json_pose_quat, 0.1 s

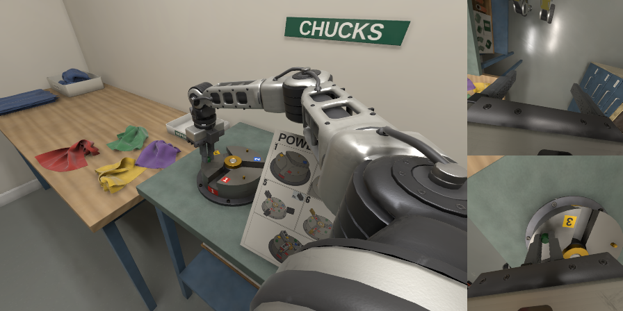R 505 -470 946, 1 -1 -100, -16 -99 1, 15. L 355 190 1308, 0 0 -100, 0 100 0, 110. Base. Head -53 36. Camera 91 -68 1359, 49 -65 -58, -79 -61 0
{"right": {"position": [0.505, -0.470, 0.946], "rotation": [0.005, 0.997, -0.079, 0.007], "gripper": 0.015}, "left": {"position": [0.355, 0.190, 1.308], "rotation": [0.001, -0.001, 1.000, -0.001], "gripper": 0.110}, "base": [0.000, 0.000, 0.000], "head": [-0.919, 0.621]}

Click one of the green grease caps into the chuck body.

{"right": {"position": [0.504, -0.470, 0.931], "rotation": [0.005, 0.997, -0.079, 0.004], "gripper": 0.000}, "left": {"position": [0.357, 0.188, 1.308], "rotation": [0.000, -0.001, 1.000, 0.000]}, "head": [-0.918, 0.620]}
